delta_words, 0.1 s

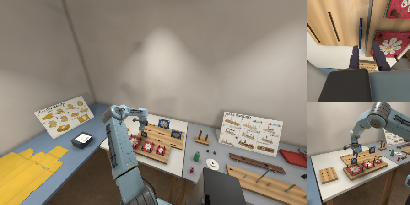R -96 704 725, 1 100 6, -13 6 -99, 30. Base. Camera 817, 0 50 87, 100 0 0

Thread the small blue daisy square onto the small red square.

R right 3 down 6 away 4 tipnear 3 cw 11 tipleft 1 B500500500
